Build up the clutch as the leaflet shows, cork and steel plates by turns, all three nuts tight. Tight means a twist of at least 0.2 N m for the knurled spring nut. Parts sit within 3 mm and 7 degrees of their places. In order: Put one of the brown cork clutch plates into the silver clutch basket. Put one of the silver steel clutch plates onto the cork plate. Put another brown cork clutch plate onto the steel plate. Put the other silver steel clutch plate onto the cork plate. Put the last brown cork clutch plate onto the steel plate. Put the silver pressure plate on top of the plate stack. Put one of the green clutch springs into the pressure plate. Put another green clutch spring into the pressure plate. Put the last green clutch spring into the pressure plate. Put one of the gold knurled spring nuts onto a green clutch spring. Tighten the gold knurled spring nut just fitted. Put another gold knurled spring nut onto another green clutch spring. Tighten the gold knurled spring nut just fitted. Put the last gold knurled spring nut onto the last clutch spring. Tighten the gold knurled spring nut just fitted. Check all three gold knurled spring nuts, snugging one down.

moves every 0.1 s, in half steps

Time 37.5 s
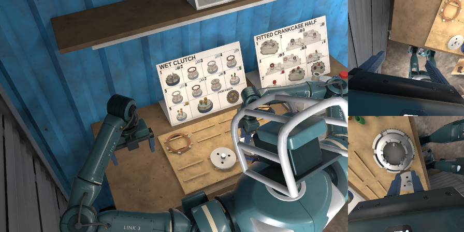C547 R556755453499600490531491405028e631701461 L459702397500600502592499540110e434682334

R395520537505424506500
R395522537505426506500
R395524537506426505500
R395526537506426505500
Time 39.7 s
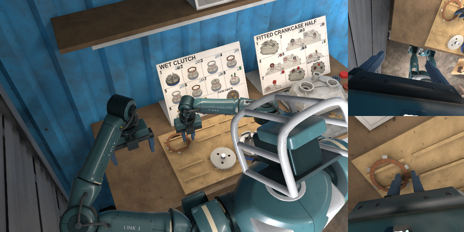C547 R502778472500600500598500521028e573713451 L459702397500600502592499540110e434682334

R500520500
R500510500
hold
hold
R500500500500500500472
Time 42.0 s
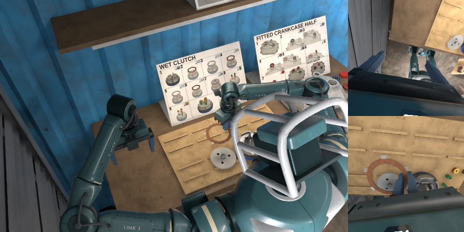C547 R545757471502600507574494567011e619701463 L459702397500600502592499540110e434682334

R608464496501466494500e604478481
R606472497501466494500e599482475
R602480498502466493500
R579496498502470493500
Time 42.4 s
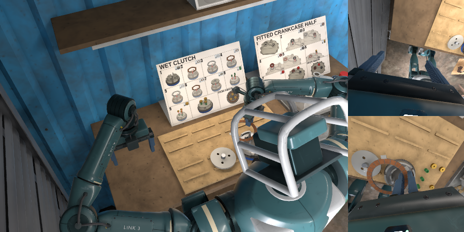C547 R565751471503600509557491581011e640698458 L459702397500600502592499540110e434682334

R553510500502476496500
R526526501500486497500
R508532501499494498500
R500524500
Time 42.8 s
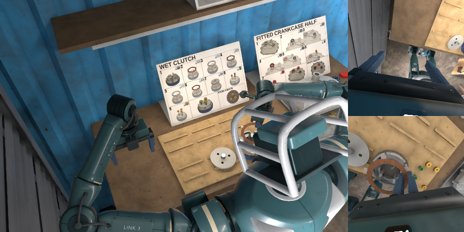C547 R575754470504599510544489589011e647700455 L459702397500600502592499540110e434682334

R500510500
R500502500
hold
hold
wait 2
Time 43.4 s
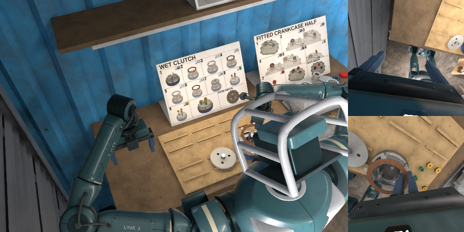C547 R575756470505599510544489589011e647700455 L459702397500600502592499540110e434682334

R499506498501500502500
R498514497
R499526498
R500536500
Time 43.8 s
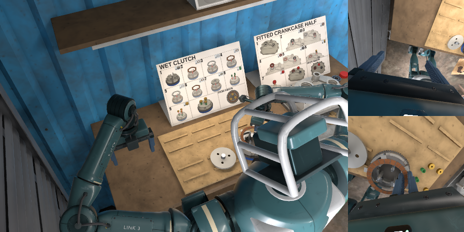C547 R575760470504599511544489589011e647702455 L459702397500600502592499540110e434682334

R500536500
R500530500
R500522500
R500518500
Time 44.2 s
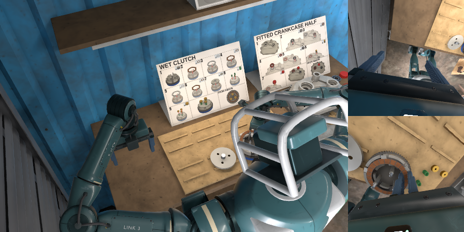C547 R575766470504599511544489589011e646705455 L459702397500600502592499540110e434682334

R500510500
hold
hold
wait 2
R500500500500500500514
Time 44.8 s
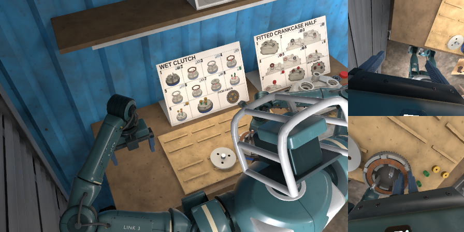C547 R575767470504599511544489589011e646705455 L459702397500600502592499540110e434682334

R500500500500500500507
hold
hold
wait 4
R500478500500500500516
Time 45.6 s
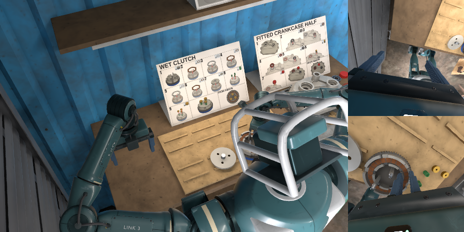C547 R575767470504599510544489589018e646705455 L459702397500600502592499540110e434682334

R500458500
R500446500
R499450498500502500500
R486462491498504501500
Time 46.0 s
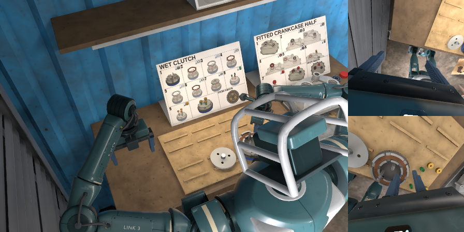C547 R575757470504599511545489589034e647701455 L459702397500600502592499540110e434682334

R471478482498508501500e477480510
R451490469497512502500
R434498460495514504500
R421508452495514504500
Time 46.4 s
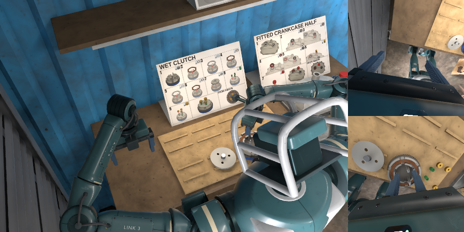C547 R563754463502600508553492585034e638699458 L459702397500600502592499540110e434682334

R416514448494514502500
R416522448492514503500
R420528450494514505500
R428534454495514504500
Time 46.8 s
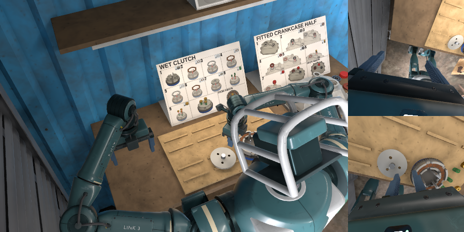C547 R547759453501600503561496579034e620701462 L459702397500600502592499540110e434682334

R437540460495512504500
R455540474497510502500
R476534485497508502500
R491520494
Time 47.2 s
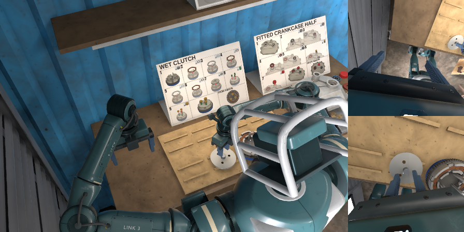C547 R537767447500600500567499574034e610706463 L459702397500600502592499540110e434682334

R499510498
hold
hold
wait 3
R498508501
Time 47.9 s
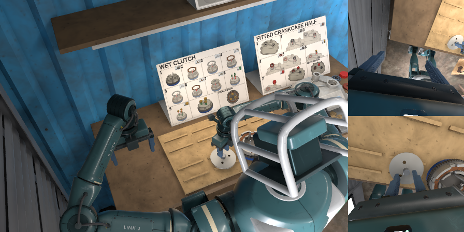C547 R537768447500600500567500574034e610707463 L459702397500600502592499540110e434682334

R500516503500502500500
R500522503e497504500
R501524502
R500522500
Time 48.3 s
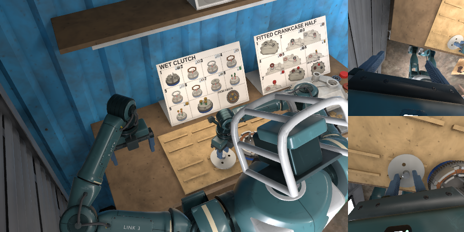C547 R537772447500600500568500574034e609708463 L459702397500600502592499540110e434682334

R500518500
R500510500
hold
hold
hold
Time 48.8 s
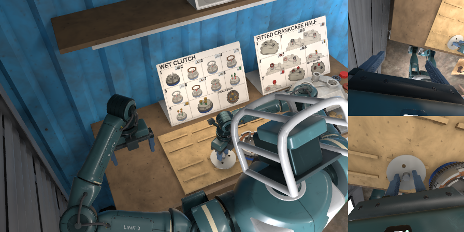C547 R537774447500600500568500574034e609709463 L459702397500600502592499540110e434682334

hold
R500500500500500500466
hold
hold
hold
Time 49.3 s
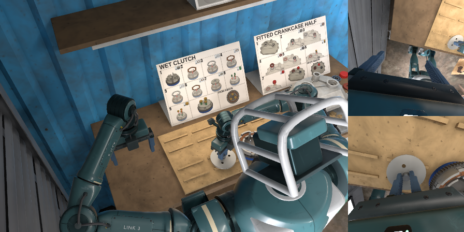C547 R537774447500600500568500574019e609709463 L459702397500600502592499540110e434682334

hold
hold
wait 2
R502476499500502500500
R504450502500504500500
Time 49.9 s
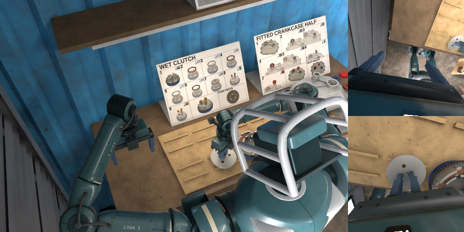C547 R537771447500600500568500573019e609709463 L459702397500600502592499540110e434682334

R513424508500508500500
R526412511499512498500
R540416517500518500500
R555430523500522500500
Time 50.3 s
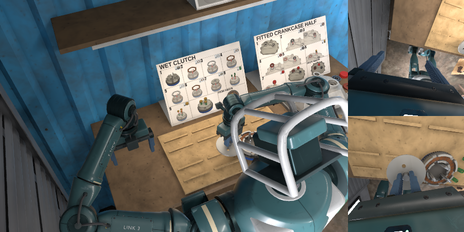C547 R542756449500600500575500567019e616700463 L459702397500600502592499540110e434682334

R573450530499524498500
R584468534500528500500
R588492536500530500500
R581510534500528500500e582502476
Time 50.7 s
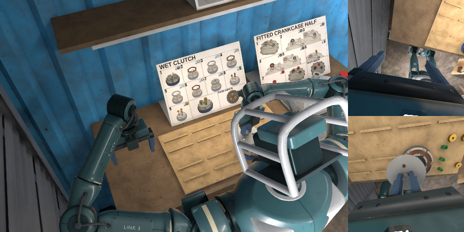C547 R562749457499600500588501548019e634698460 L459702397500600502592499540110e434682334

R562524526500524497500
R538524517500518497500
R516516508500510500500
R504508502
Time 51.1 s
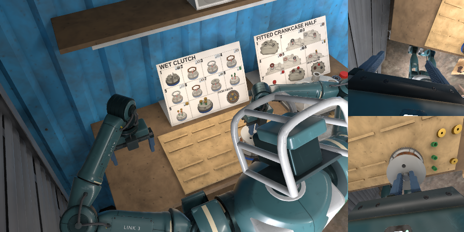C547 R569753460500600500593500538019e643700457 L459702397500600502592499540110e434682334

hold
hold
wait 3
R500502500
R502506499499498498500
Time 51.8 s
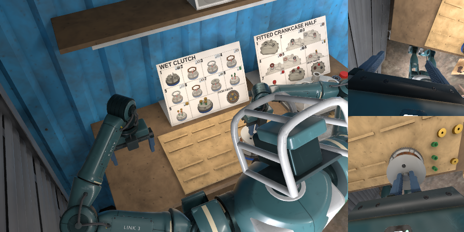C547 R569754460500600500592500538019e643700457 L459702397500600502592499540110e434682334

R502510499
R500510500
R500510500
R500510500
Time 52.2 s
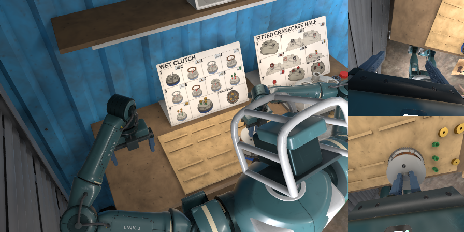C547 R569756460501600500592500539019e643701457 L459702397500600502592499540110e434682334

R500510500
R500510500
R500510500
R500508500
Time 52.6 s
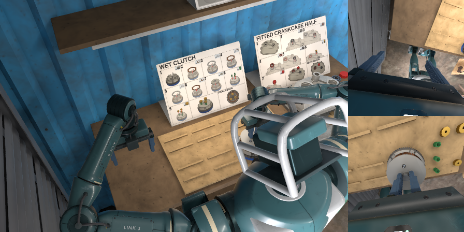C547 R569759460501600500592500539019e643702457 L459702397500600502592499540110e434682334

R500508500
R500510500
R500510500
R500510500
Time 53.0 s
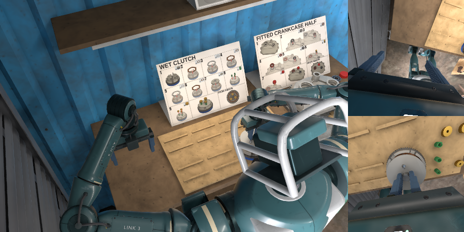C547 R569761460501600500592500539019e643703457 L459702397500600502592499540110e434682334

R500510500
R500510500
R500510500
R500510500
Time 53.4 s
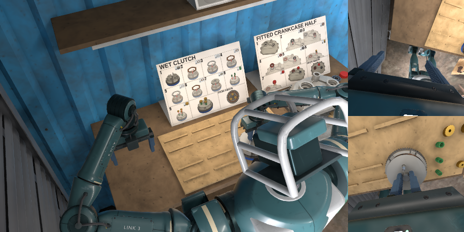C547 R569763460501600500592500539019e643704457 L459702397500600502592499540110e434682334

R502510499
R500510500
R500506500
R500502500
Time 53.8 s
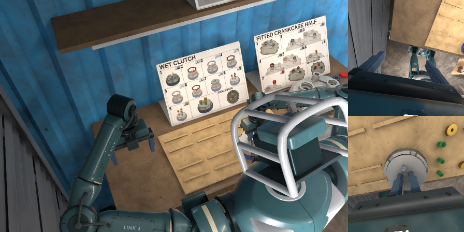C547 R569765460501600500592500539019e643705457 L459702397500600502592499540110e434682334

hold
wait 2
R500500500500500500514
R500500500500500500506
hold
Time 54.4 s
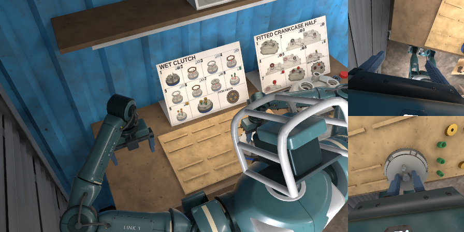C547 R569765460501600500592500539033e643705457 L459702397500600502592499540110e434682334

hold
hold
hold
hold
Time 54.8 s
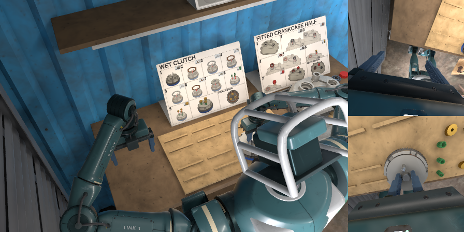C547 R569765460501600500592500539025e643705457 L459702397500600502592499540110e434682334

hold
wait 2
R500476500
R500452500500500500503
R507446502
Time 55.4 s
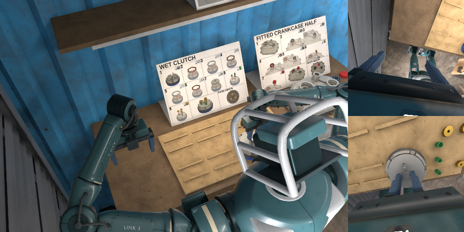C547 R569760460500600500592500539028e643703457 L459702397500600502592499540110e434682334

R518456507
R539470515
R561486524
R577512532
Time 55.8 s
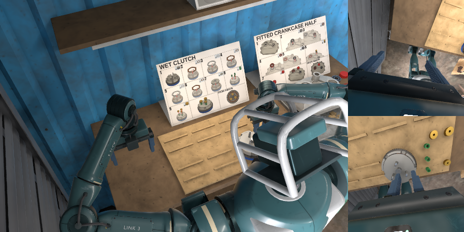C547 R577753463500600500592500539028e651701453 L459702397500600502592499540110e434682334

R585534536e572512456
R574556532
R559568525503500500500
R535564513
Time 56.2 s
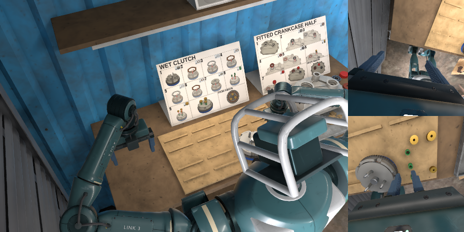C547 R593764470500600500592500539028e663705445 L459702397500600502592499540110e434682334

R516550505500500500500
R505528504
R501510502
hold
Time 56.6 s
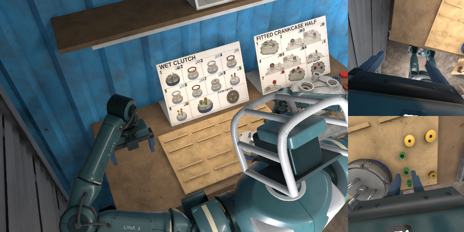C547 R595771471500600500592500539028e664707444 L459702397500600502592499540110e434682334

hold
hold
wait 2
R500510500
R501518502
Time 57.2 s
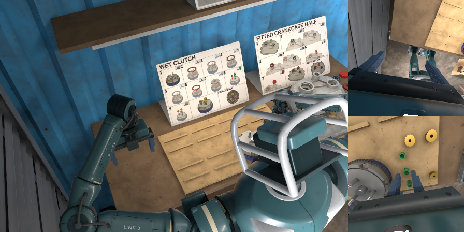C547 R595772471500600500592500539028e664707444 L459702397500600502592499540110e434682334

R501522502
R500520500
R502518499
R500514500
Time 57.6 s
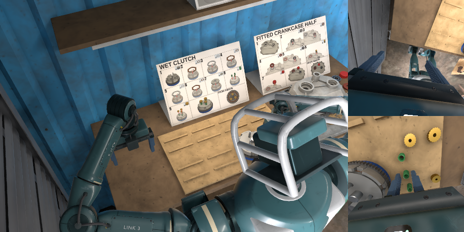C547 R595776471500600500592500539028e663709444 L459702397500600502592499540110e434682334

R500508500
hold
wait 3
R500500500500500500472
hold
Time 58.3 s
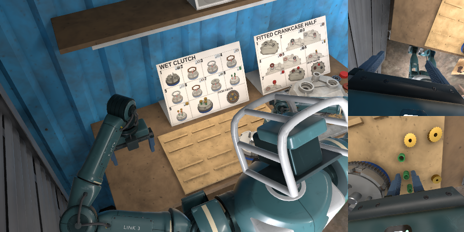C547 R595777471500600500592500539027e663709444 L459702397500600502592499540110e434682334

hold
hold
hold
hold
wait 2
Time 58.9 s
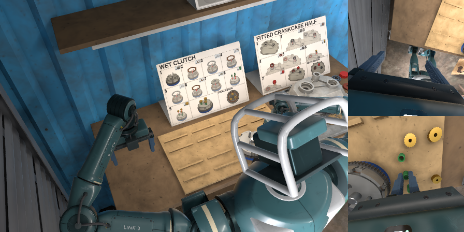C547 R595777471500600500592500539015e663709444 L459702397500600502592499540110e434682334

R497480500
R492458499
R476438495
R458430491e473474523 Le500502500
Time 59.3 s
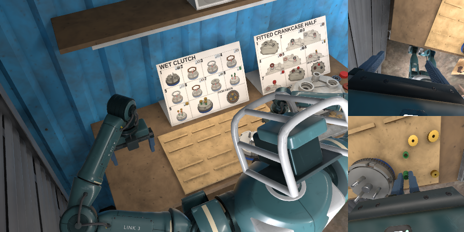C547 R593769471500600500592500538015e662707445 L459702397500600502592499540110e434682334

R442428489
R432432489
R428442487
R428452487
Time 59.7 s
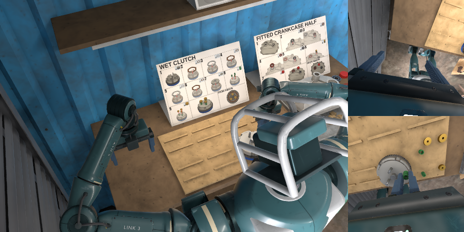C547 R577754468500600500592500539015e652702453 L459702397500600502592499540110e434682334

R435470487
R447488490
R465506494
R480516497
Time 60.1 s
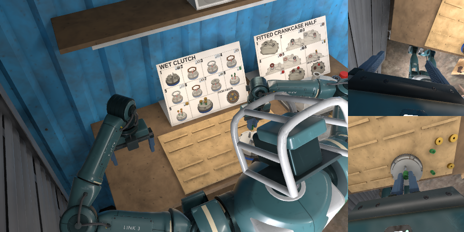C547 R567752466500600500592500539015e641700457 L459702397500600502592499540110e434682334

R492516499
hold
hold
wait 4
R503504500
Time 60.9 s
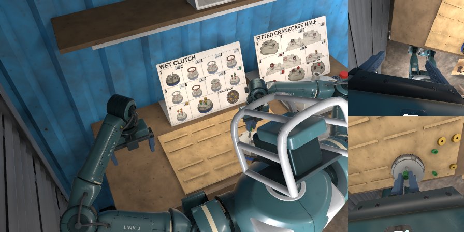C547 R566753466500600500592500539015e640701458 L459702397500600502592499540110e434682334

R504510502
R503520500
R500530500
R500534500
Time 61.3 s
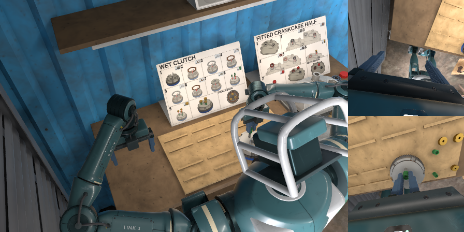C547 R567757466500600500592500539015e641702458 L459702397500600502592499540110e434682334

R500534500e500504500
R500526500e500502500
R500518500
R500510500
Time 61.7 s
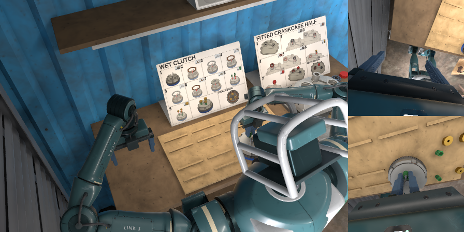C547 R567763466500600500592500539015e641704458 L459702397500600502592499540110e434683334

R500504500
hold
hold
R500500500500500500514
R500500500500500500507
